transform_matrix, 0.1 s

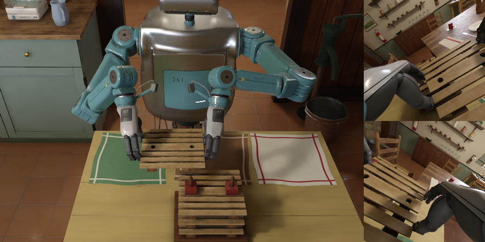R 558 -156 1002, 1 20 -98, 100 -8 0, 64, tips 11 6 124, 20 86 125, 4 83 125. L 559 47 1001, 1 -20 -98, -100 -8 0, 48, tips 12 -15 124, 19 -81 126, 4 -74 125. Base. Camera 1398 -28 1779, -78 0 -62, 0 100 0
right matrix: 0.078 0.997 0.012 0.558 0.976 -0.078 0.203 -0.156 0.204 -0.005 -0.979 1.002; gripper: 0.064; thumb: 0.011 0.006 0.124; index: 0.020 0.086 0.125; middle: 0.004 0.083 0.125
left matrix: 0.081 -0.997 0.013 0.559 -0.976 -0.082 -0.202 0.047 0.202 0.003 -0.979 1.001; gripper: 0.048; thumb: 0.012 -0.015 0.124; index: 0.019 -0.081 0.126; middle: 0.004 -0.074 0.125
base: 0.000 0.000 0.000

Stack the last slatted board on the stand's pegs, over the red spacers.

right matrix: 0.070 0.997 0.012 0.559 0.976 -0.071 0.207 -0.143 0.207 -0.003 -0.978 1.006; gripper: 0.061; thumb: 0.015 0.008 0.124; index: 0.021 0.084 0.126
left matrix: 0.069 -0.998 0.012 0.560 -0.976 -0.070 -0.205 0.055 0.205 0.002 -0.979 1.006; gripper: 0.045; thumb: 0.015 -0.017 0.124; index: 0.021 -0.078 0.126
